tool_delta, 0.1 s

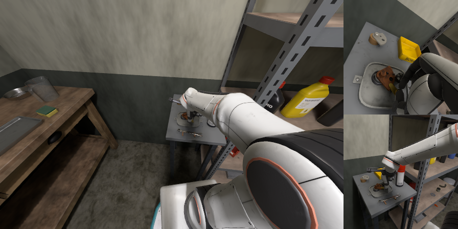R 135 562 527, 0 100 0, 50 0 87, 0, tips 25 51 155, 26 79 157, 9 63 90, -14 58 81, -31 59 73. Base. Camera 616, 0 70 71, 100 0 0

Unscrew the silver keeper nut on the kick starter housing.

R499500498499500498500t500499500i500501500m500500501r501500502l500499502 B500500500
